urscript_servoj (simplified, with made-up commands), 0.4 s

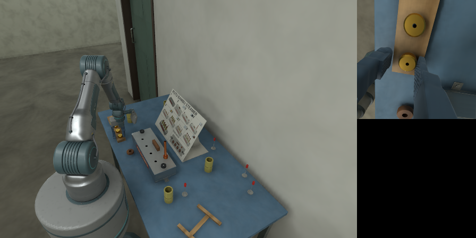R joints -61 54 100 0 26 157, 298 487 33, 0 0 -100, 100 -10 0, 44. Torso joints 271. Base. Camera 87 -681 1009, 38 70 -60, 88 -47 1
servoj([-1.0699, 0.9437, 1.7441, -0.0038, 0.4458, 2.7404])
rq_move(132)
set_torso([0.271])
set_base([0.000, 0.000, 0.0000])

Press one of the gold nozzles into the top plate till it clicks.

servoj([-1.0707, 0.9431, 1.7419, -0.0027, 0.4505, 2.7403])
rq_move(255)
